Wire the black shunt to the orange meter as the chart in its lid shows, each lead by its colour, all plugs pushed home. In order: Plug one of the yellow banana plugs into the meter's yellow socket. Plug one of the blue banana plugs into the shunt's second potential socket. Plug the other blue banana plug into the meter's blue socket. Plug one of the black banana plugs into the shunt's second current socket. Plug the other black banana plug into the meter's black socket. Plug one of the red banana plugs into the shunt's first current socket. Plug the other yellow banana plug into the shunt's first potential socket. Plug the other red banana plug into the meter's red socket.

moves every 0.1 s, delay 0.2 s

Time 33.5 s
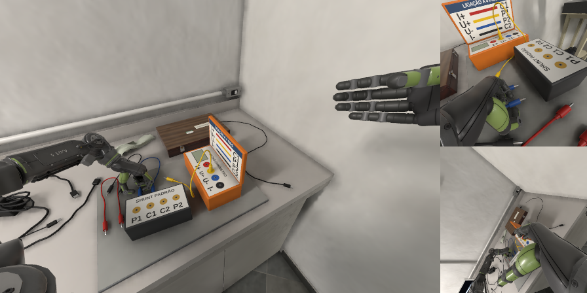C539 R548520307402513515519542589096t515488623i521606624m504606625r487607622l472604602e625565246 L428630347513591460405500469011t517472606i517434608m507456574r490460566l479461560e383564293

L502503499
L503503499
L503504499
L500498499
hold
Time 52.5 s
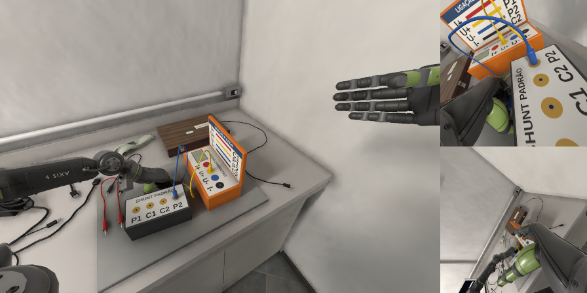C539 R548520307402513515519542589096t515488623i521606624m504606625r487607622l472604602e625565246 L450632344511599487420500440023t517479606i517426607m507456574r490460566l478461559e377560284

hold
hold
hold
hold
hold
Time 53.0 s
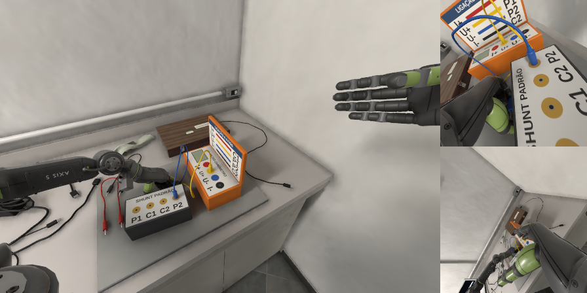C539 R548520307402513515519542589096t515488623i521606624m504606625r487607622l472604602e625565246 L450631344510599487420500440023t516479607i516427608m507456574r490460566l478461559e378560284

L500499498t501497500
Lt500497499i500503499r500500499l501500499
Lm500500497r500500497l501499498
L500499499l501500497
Lt500499500i500502500m500500497r500500497
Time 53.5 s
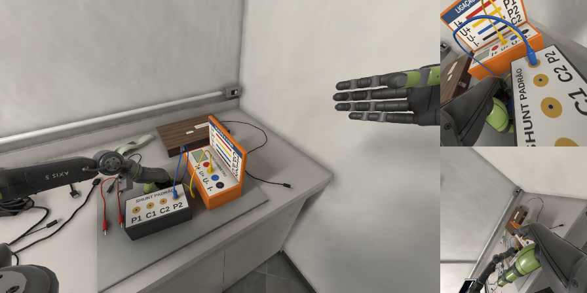C539 R548520307402513515519542589096t515488623i521606624m504606625r487607622l472604602e625565246 L450631344510599487420500440020t517477606i517428607m507456574r490460566l479461559e378560284

Lm500500497l500499498
Lr500499498
Lt500498500l500499499
L499499501i500502500
L498499503
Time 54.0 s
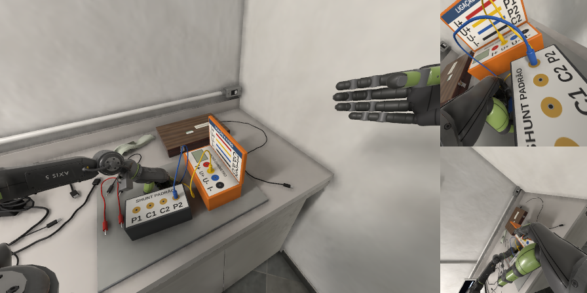C539 R548520307402513515519542589096t515488623i521606624m504606625r487607622l472604602e625565246 L450631344510599487420500440019t517477606i517429607m507456569r490459562l479460556e378560284

L496498505
L495499507499500499500i500502499
L492499509t500498499
L490500509i500502500
L487500508t500499500i500502500
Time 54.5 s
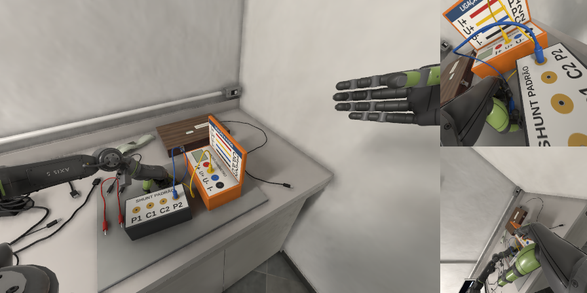C539 R548520307402513515519542589096t515488623i521606624m504606625r487607622l472604602e625565247 L448631347511598486420500440017t517475606i517430607m507456568r490459561l479460555e378560285

L485500508
L482501509
L482501508t499499500i501503499r500500499l500500499
L483501508m500500499
L483501508t498498501i500504499m500500498r500499498l500500499
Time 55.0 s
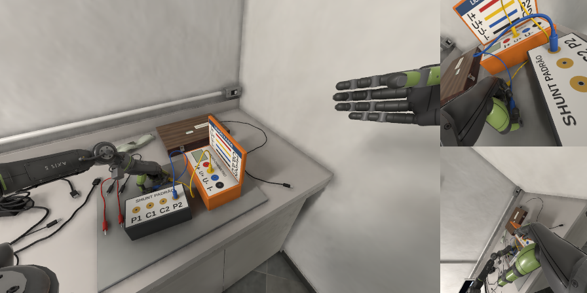C539 R548520307402513515519542589096t515488623i521606624m504606625r487607622l472604602e624565247 L441630352511598486420501440016t519474605i517430608m507456568r490459561l479460555e378560285

L486501506i500504499m500500498r500499498l500500499
L489501504
Li500502500
L498501500t499501501m500500501r500500501
Lm500500502r500500502l501500501
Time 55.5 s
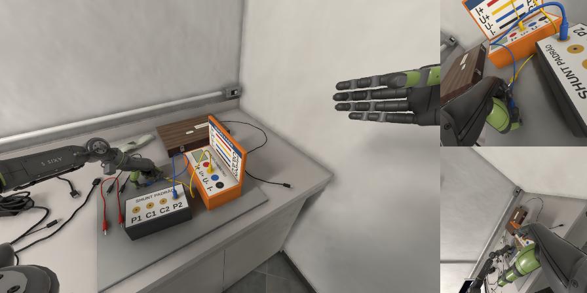C539 R548520307402513515519542589096t515488623i521606624m504606625r487607622l472604602e625565247 L434630356511598486420501440012t518472605i517432607m507456566r490458559l478460554e378560286

Lm500500503r500501503l501500502
L500499499m500500503l501501503
Lr500501502
Lm500500502
Lt499500500i500501500r500500501
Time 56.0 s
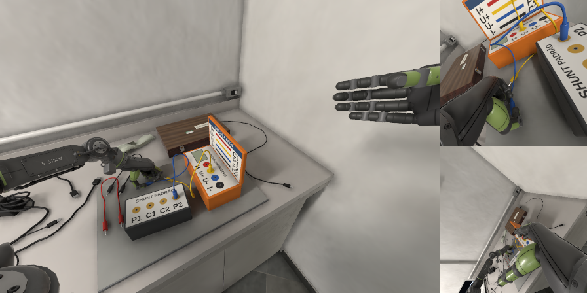C539 R548520307402513515519542589096t515488623i521606624m504606625r487607622l472604602e625565247 L434630356511598486420500440013t518472606i517432608m507456570r490459562l479460556e378560286

L500499499
hold
Ll500500501
hold
hold
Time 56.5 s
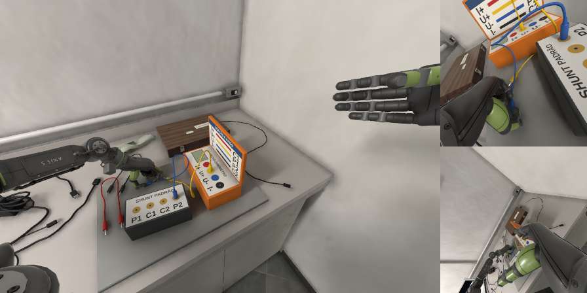C539 R548520307402513515519542589096t515488623i521606624m504606625r487607622l472604602e625565246 L434630356511598486420500440013t518472606i517433608m507456571r490459563l479461557e378560286

Lt499501501r500500501
Lt499504501i500498500m500500502r500500502l500500501
Lt498506501i499495500m499500503l500500502
Lt498507501i499494500r500500502
Lt499505500
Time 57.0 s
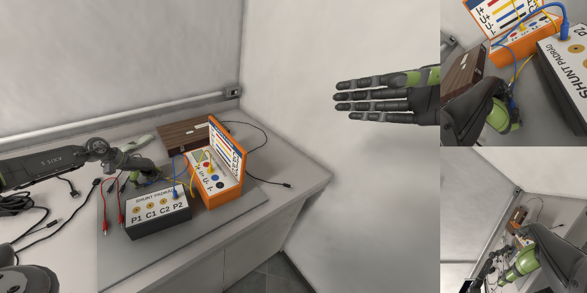C539 R548520307402513515519542589096t515488623i521606624m504606625r487607622l472604602e625565246 L434630356511598486420500440013t518473606i517433608m507456572r490459564l479461558e378560286

Lt500502500i500497500
Li500498500
hold
L500495499
L500489499
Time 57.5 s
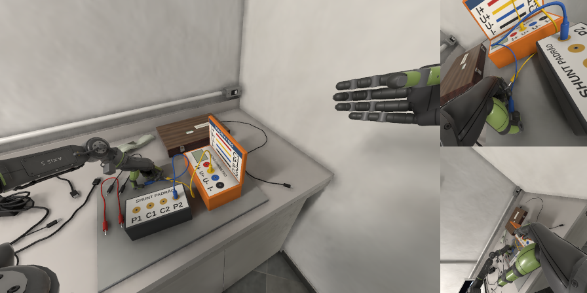C539 R548520307402513515519542589096t515488623i521606624m504606625r487607622l472604602e625565246 L434630356511598486420501440023t517480607i517426607m506456574r490459566l478461560e378560285

L500484499i500501500
L500482499
L501486499
hold
L500498499
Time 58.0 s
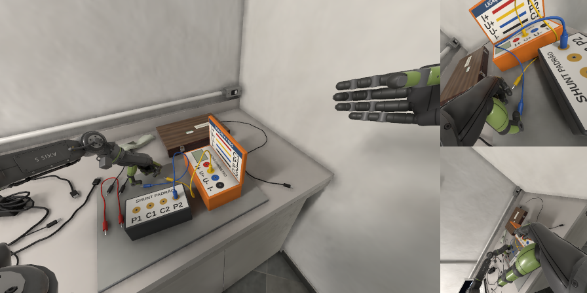C539 R548520307402513515519542589096t515488623i521606624m504606625r487607622l472604602e625565246 L434624356511598486420501440023t517480607i517427608m506456574r490459566l478461560e378559284

hold
hold
L501497499500500501500
L501490499
L501479499501500501500
L500462498503501503500
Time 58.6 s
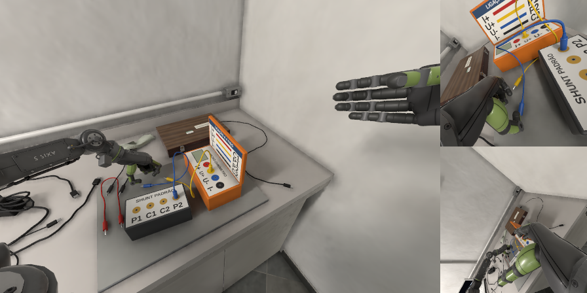C539 R548520307402513515519542589096t515488623i521606624m504606625r487607622l472604602e625565246 L434623356511598486420500440023t517480607i517427608m506456574r490459566l478461560e378559284

L500447497506502505500
L499440495508502506500
L498439494508503507500
L496440493508503508500
L495440492509503508500
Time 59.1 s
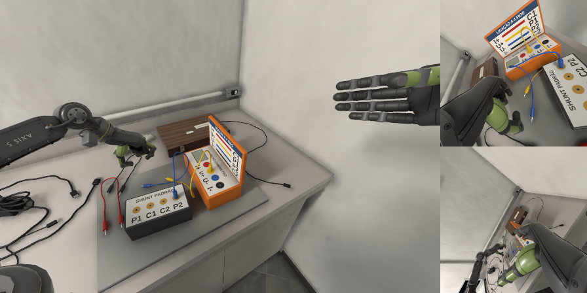C539 R548520307402513515519542589096t515488623i521606624m504606625r487607622l472604602e625565246 L433598355503600496418499442023t517480607i517427608m506456574r490459566l478461560e376555280

L492441490508503508500
L490443488508503507500
L490451488506502505500
L490461488504501504500
L493473492
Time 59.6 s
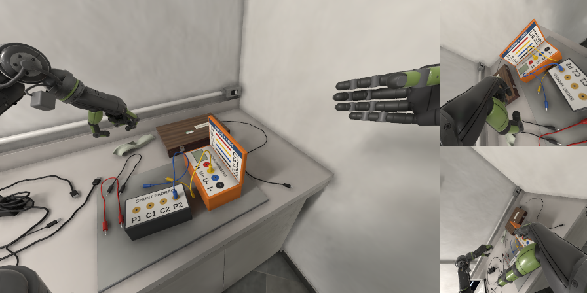C539 R548520307402513515519542589096t515488623i521606624m504606625r487607622l472604602e625565246 L428567351489599512416497446023t517480607i517427608m506456574r490459566l478461560e375553279

L497484496
L499493498
hold
L501499498
hold
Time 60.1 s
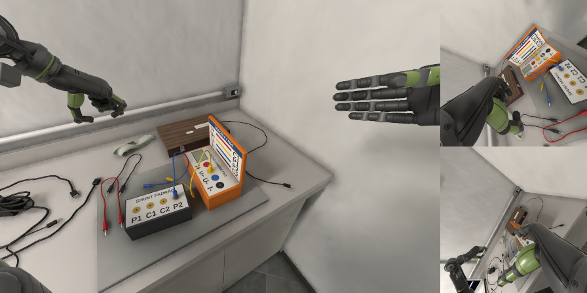C539 R548520307402513515519542589096t515488623i521606624m504606625r487607622l472604602e625565246 L425557348486598514415496447023t517480607i517427608m506456574r490459566l478461560e377553282

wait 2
B499503505
B496510518
B491519536
B487527551
B484531558
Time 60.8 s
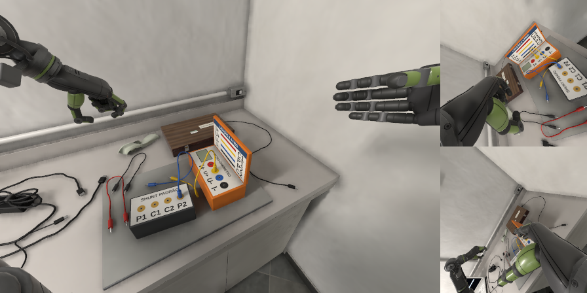C539 R548520307402513515519542589096t515488623i521606624m504606625r487607622l472604602e624565244 L425556348486598514415495447023t517480607i517427608m506456574r490459566l478461560e376553284

B485531557
B487526548
B491518534
B496508515
hold
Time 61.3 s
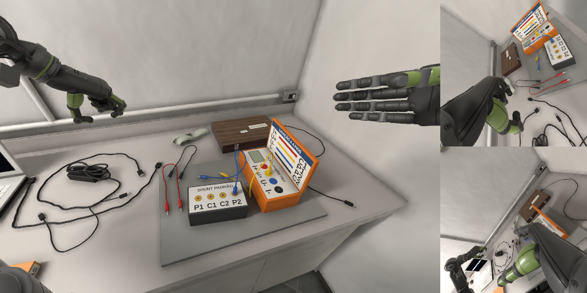C539 R548520306402514515520542589096t515488623i521606624m504606625r487607622l472604602e629565245 L425557348487598514415496447023t517480607i517427608m506456574r490459566l478461560e381553283

hold
hold
hold
hold
hold
